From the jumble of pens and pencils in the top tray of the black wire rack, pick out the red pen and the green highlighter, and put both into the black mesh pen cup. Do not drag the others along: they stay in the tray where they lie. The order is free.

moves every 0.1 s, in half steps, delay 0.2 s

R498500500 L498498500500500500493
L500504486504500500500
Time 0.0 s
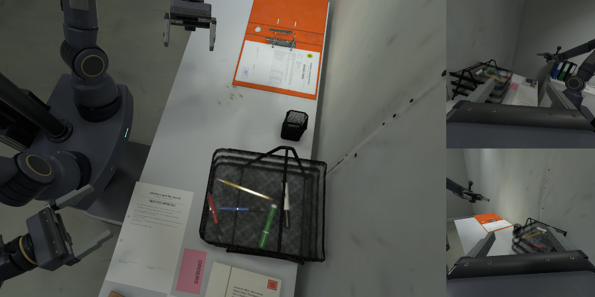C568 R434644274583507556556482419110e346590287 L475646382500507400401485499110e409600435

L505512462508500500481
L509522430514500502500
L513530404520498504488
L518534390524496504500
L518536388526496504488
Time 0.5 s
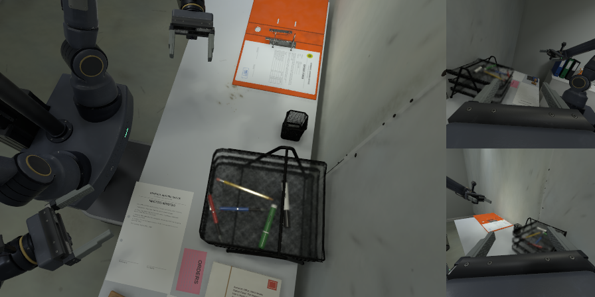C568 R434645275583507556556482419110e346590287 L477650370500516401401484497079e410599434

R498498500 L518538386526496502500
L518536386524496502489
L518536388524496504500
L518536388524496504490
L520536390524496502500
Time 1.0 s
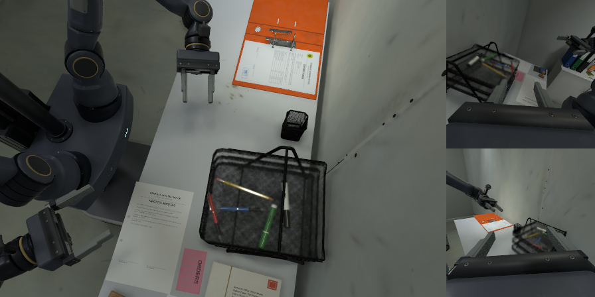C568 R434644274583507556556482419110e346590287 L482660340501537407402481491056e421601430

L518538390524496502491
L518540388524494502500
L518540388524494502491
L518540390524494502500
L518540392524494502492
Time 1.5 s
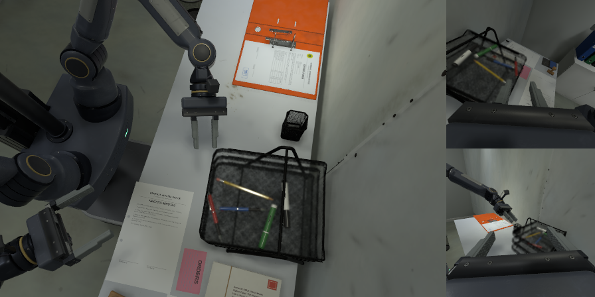C568 R434644274583507556556482419110e346590287 L487670312503556417403481484028e437604413

L516542392524494500500
L516546396524494500500
L513544412522494500500
L509540434518496500500
L505524466510496500500
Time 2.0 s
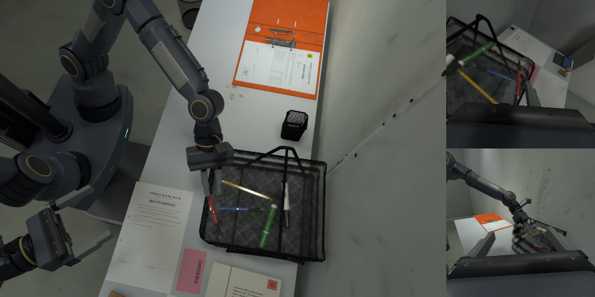C568 R434645274583507556556482419110e346590287 L491681285505571430404483477020e443609382

L502510488504498500497
L502500500
hold
hold
hold
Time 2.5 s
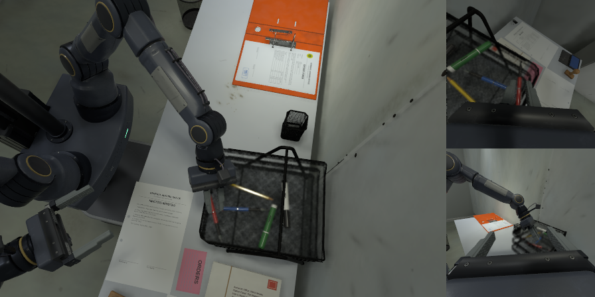C568 R434644274583507556556482419110e346590287 L492684280506575434405485475020e443611376

hold
hold
L498498502
hold
L498498504
L496496504
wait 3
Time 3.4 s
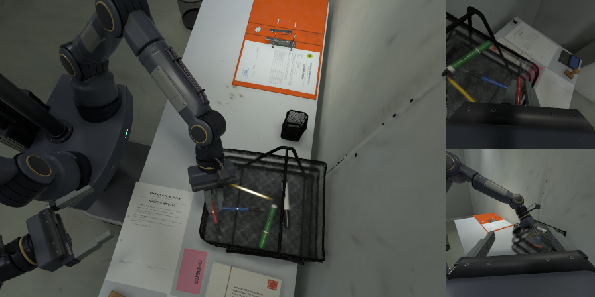C568 R434644274583507556556482419110e346590287 L492684281506575434405484474017e443610376

L500512496
L500526488
L500540480e520526482
L500542476
L500534482
L498520490
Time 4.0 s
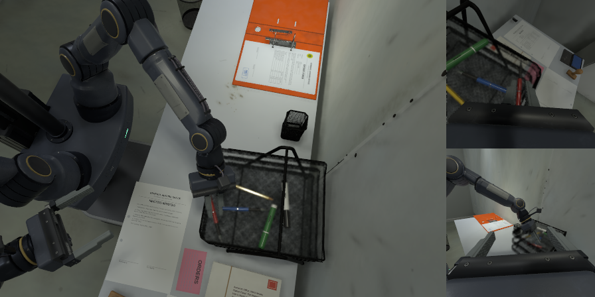C568 R434645274583507556556482419110e346590287 L492691277505575434405484475017e446615373

L498506496
L498502500
hold
L500498504500500500483
hold
hold
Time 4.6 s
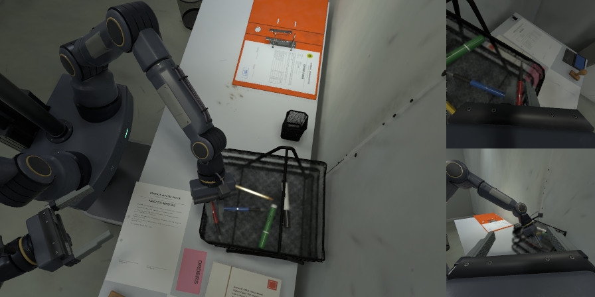C568 R434644274583507556556482419110e346590287 L492694275506575434405484475017e447616371

L498498502
hold
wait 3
L496490504500500498500
L494478510502502496500
L488460518504508490500
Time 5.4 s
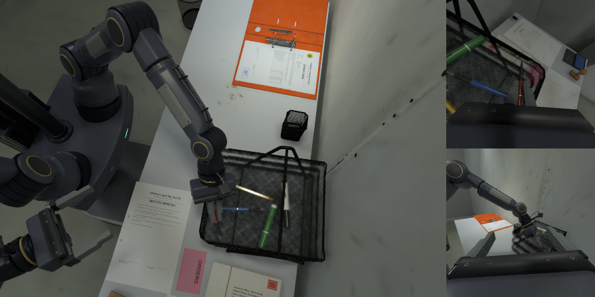C568 R434644274583507556556482419110e346590287 L492694275506575434405485475009e447616371

L486448526508512482500
L484444532512516476500
L487448538514520472500
L493450544516524470500
L501456548518524470500
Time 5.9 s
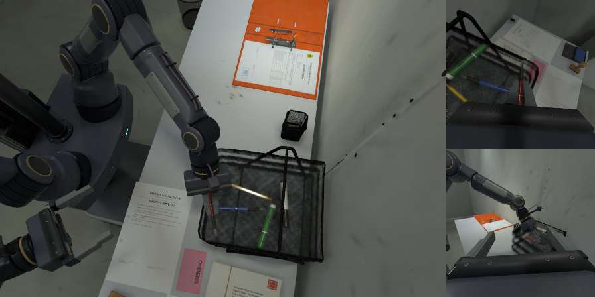C568 R434644274583507556556482419110e346590287 L489683280510578438401500484009e438607375

L511458554518524472500
L519460558518524472500
L527462562518524472500
L531464562518524472500
L535470565520524474500
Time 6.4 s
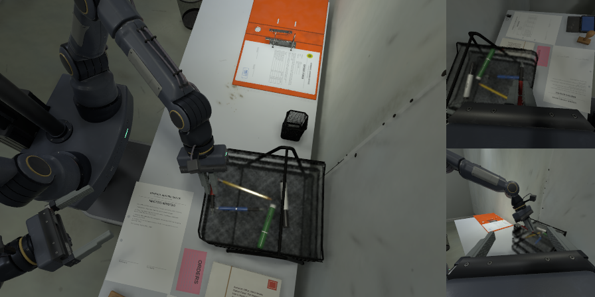C568 R434644274582507556556482419110e346590287 L492672293519583448404526507009e432601382

L539474565520524474500
L543480563520524476500
L547484563522526476500
L551490561522526476500
L555494561522526476500
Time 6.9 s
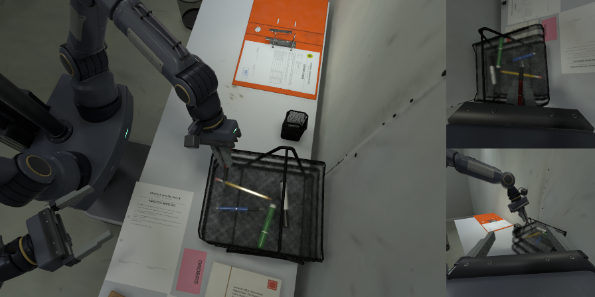C568 R434644274583507556556482419110e346590287 L502666309528586458416543533009e431599388

L555500559522524478500
L557506559524524478500
L561512557524526478500e526516510
L563516555524526480500
L565520555526526480500
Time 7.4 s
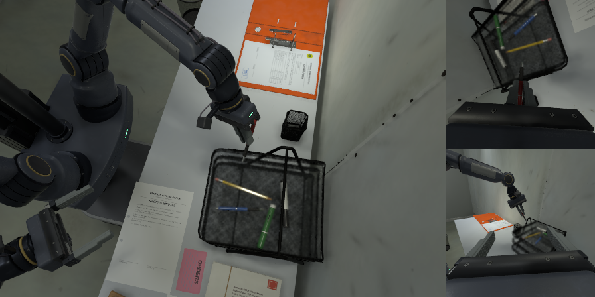C568 R434644274583507556556482419110e346590287 L517666325537588469436548560009e435602391

L563524551526524480500
L565526551526524482500
L567530551526526482500
L567534549528526482500
L567536549528526482500
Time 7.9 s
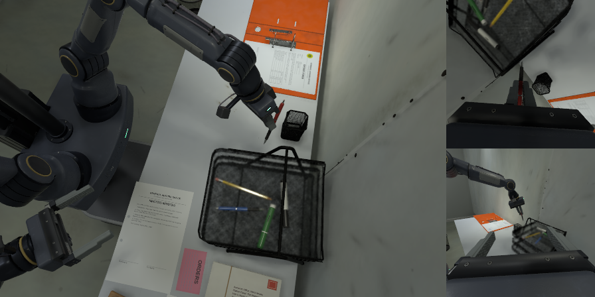C568 R434644274583507556556482419110e346590287 L534672338545587480460540583009e443608391

L565538545528524484500
L563538545528524486500
L563542545530524486500
L561542541530524486500
L557544539532524487500
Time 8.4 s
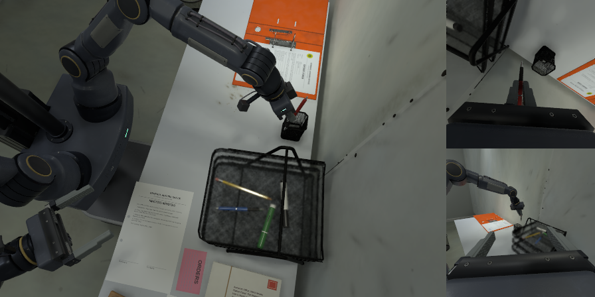C568 R434644274583507556556482419110e346590287 L551682350553584491485520597009e453617389

L553542537532524487500
L545542533530522488500
L536538527528520490500
L520526518520514492500
L510516512514510496500
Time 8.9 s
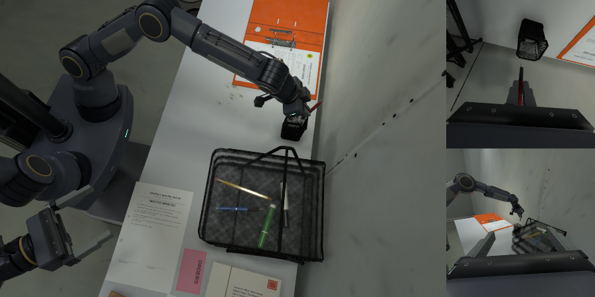C568 R434644274583507556556482419110e346590287 L565694359561579502506493600009e460628386

L502506506
hold
L498498500500500498500
L498498500
hold
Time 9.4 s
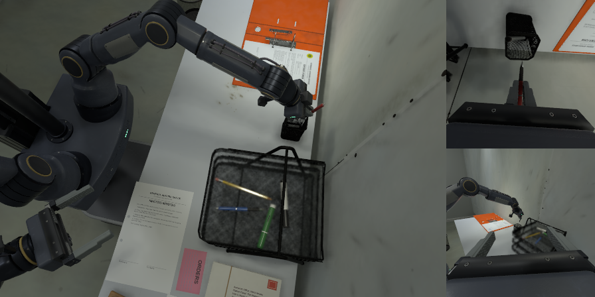C568 R434644274583507556556482419110e346590287 L568697361563577505512484598009e461629386

L498500502
L496510504
L494524508
L490546512
L488562516
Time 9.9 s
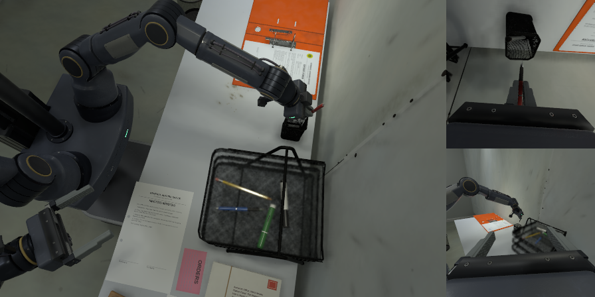C568 R434644274583507556556482419110e346590287 L567699361564577505512484598009e461629386

L486576518
L486574516
L488564514
L488552512
L492536508
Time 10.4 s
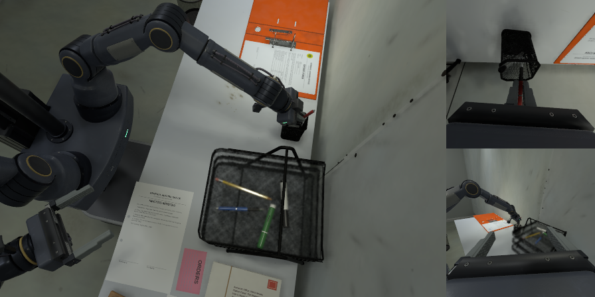C568 R434644274583507556556482419110e346590287 L565715365564577505512484598009e463633384

L496518504500500500511
L496508502
hold
hold
hold
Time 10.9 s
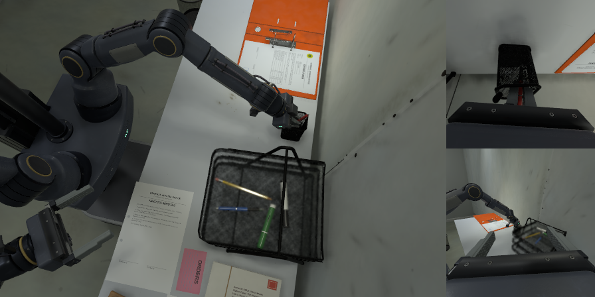C568 R434644274583507556556482419110e346590287 L563723366564577505512484598011e463635384

hold
hold
hold
R518506498494500504494 L494486500
R542516495486500508480 L488472502500498500503e492480510
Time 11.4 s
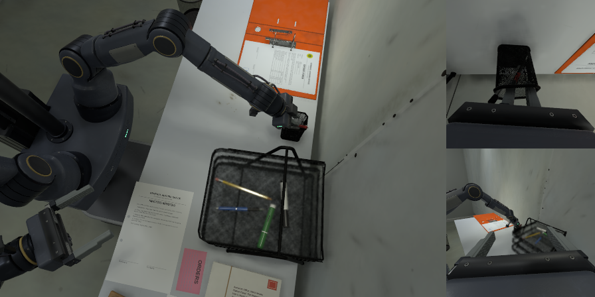C568 R434644274583507556556482419110e346590287 L563723366564577505512484598020e463635384

R574528489476498512500 L480446504
R594538487470496518467 L476426510500496500536
R608542486466496519500 L472408524500494500500
R608542484464496519476 L469408542500490502540
R610544482464494519500 L467418565500488502540
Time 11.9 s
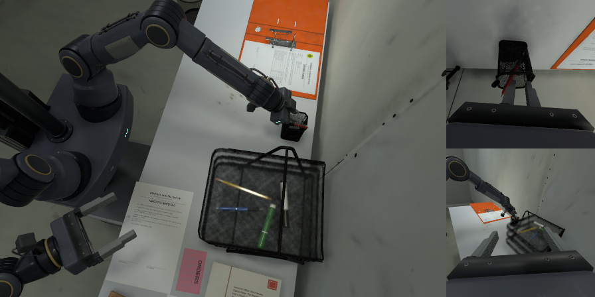C568 R450651272579525555561474425081e354591276 L560711367564577506510484598032e458624387

R608542482466494519489 L465440583500486502540
R608542482466494519500 L460466601500484500540
R608542484466492519489 L456482611500484500527
R608544484468492521500 L454494615500484500500
R606544482468492521490 L456496613500484500500
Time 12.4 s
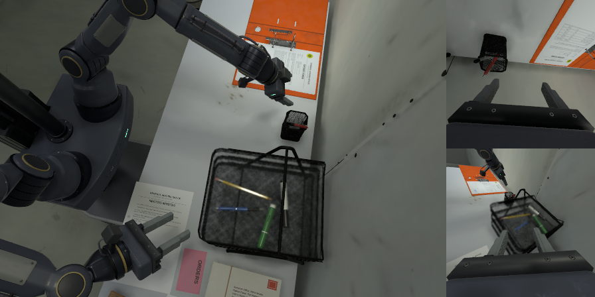C568 R479662267569554548570464439047e374596260 L550695387562577513499484599104e447611398

R606546482468490521500 L458498607500482500500
R604548482470488522492 L463500595500484500500
R602554484470488522500 L471500572500486500500
R594554485472488522500 L479500546500490500500
R570544489476490518500 L490500522
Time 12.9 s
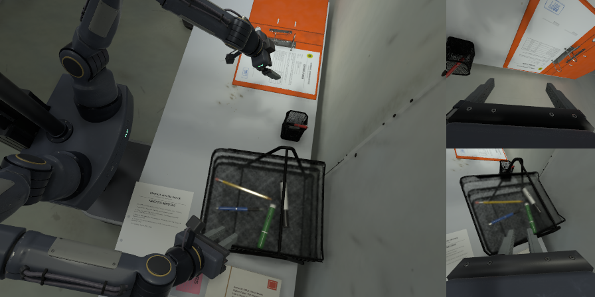C568 R507674263552577536583465457025e406608259 L540695414560577522485484598110e440605406

R546534493482492512500
R520518498492496506500
R504506498498500502497
hold
hold
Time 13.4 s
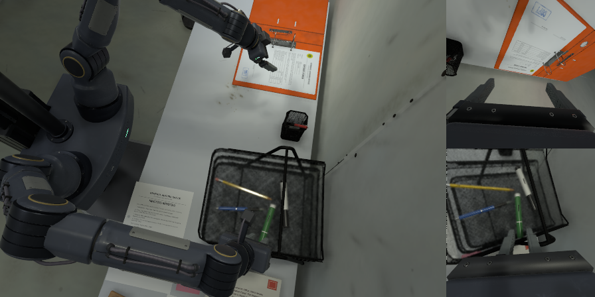C568 R521684261540587527590469468025e422618263 L539695418559577524482484597110e439605406

hold
hold
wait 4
R496496500 L498498498
hold
L496498498
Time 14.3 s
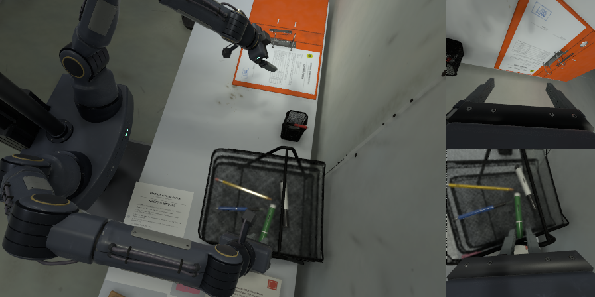C568 R520684261540587527589469467022e421618263 L539695418559577524482484597110e440605406

hold
L498498500
R498500500
R502512504
R506526510
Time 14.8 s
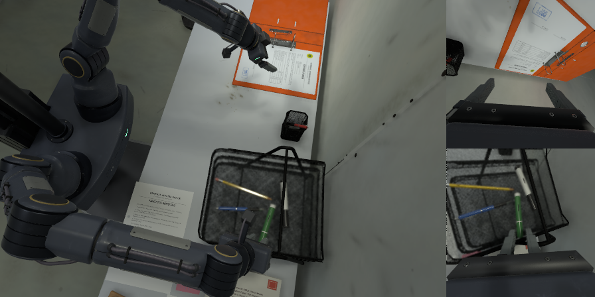C568 R520683261540587527589469467022e421618263 L539695417559577524482484597110e439605406

R510538514500502500500
R514542512
R512536510
R508524504
hold
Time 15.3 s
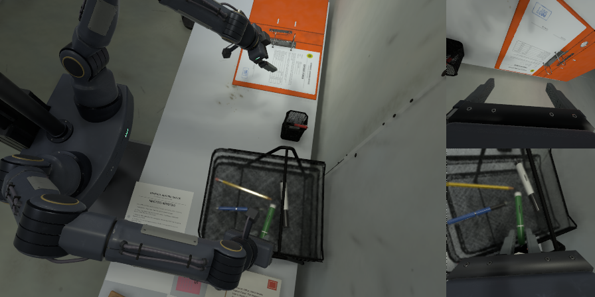C568 R523692264540588527589469466022e425621264 L539695417559577524482484597110e439605406

R498500500
hold
R498498500500500500478
hold
hold
hold
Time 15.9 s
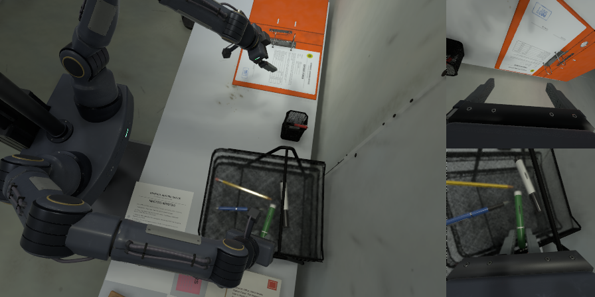C568 R524694264540587527589469466021e426622264 L539695417559577524482484597110e439605406

hold
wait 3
R494480500498498498500
R490460502496494494500
R488436506492486490500
R490426514488478486500
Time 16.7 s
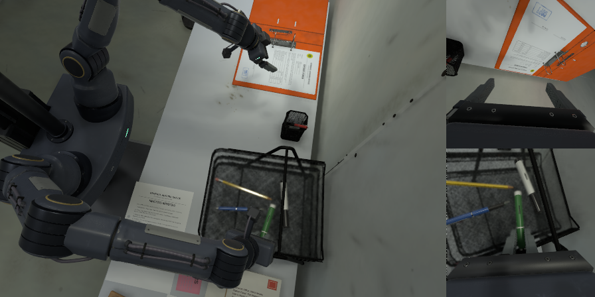C568 R523690264542587526589467468015e424620264 L539695417559577524482484597110e439605406

R494426526484472482500
R495434538482470480500
R499440548480470478500
R501442556480470478500
R505448562480470480500
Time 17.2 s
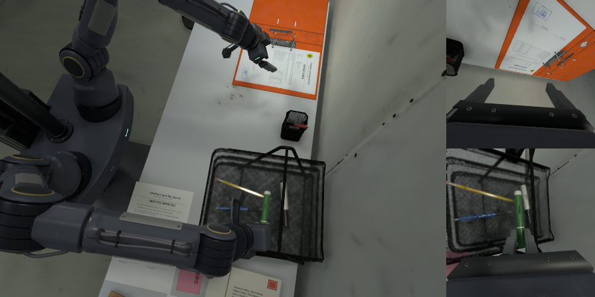C568 R522673271549583525587450495015e416611266 L539695417559577524482484597110e439605406

R509454566480470480500
R511460570478472480500
R513466572478472480500
R519472576478472480500
R523480574478472480500
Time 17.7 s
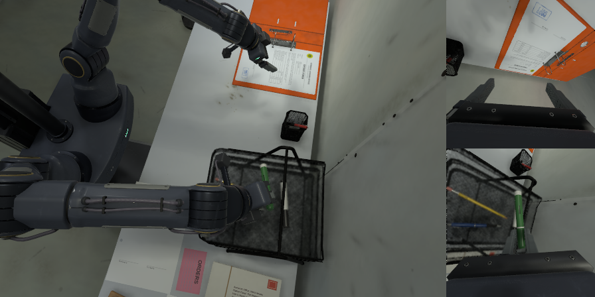C568 R525662289558578524573438527015e413606272 L539695417559577524482484597110e439605406

R525488576476474480500
R527494576476474480500
R531502576474474480500
R537508575474474480500
R539516575474476480500
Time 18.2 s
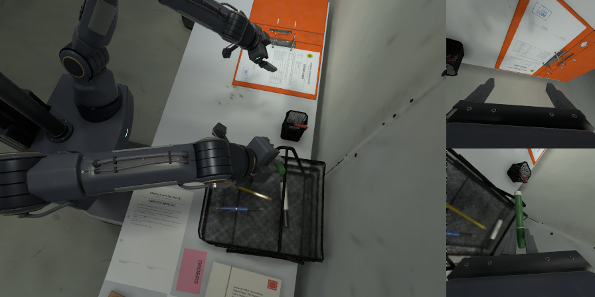C568 R532659308565572523552436556015e417607281 L539695417559577524482484597110e439605406

R541522575474476480500
R543526577472476480500
R545530573472476482500
R545534573472478482500
R545538571472478480500
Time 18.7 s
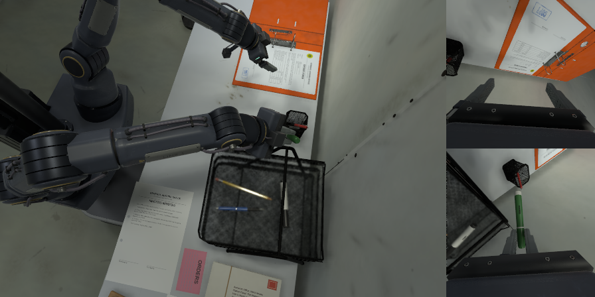C568 R544666328572566521526446580015e427613293 L539695417559577524482484597110e439605406

R545540569472478480500
R547544567470478480500
R545546565470480482500
R543548563470480482500
R539548557470480482500
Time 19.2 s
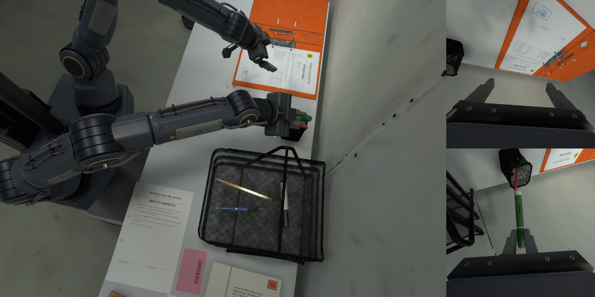C568 R556677346579558520502466594015e438628308 L539695418559577524482484597110e439605406

R533550551468482480500
R523540534474486484500
R512530522480488488500
R504514508490494492500
R498504502496498496500
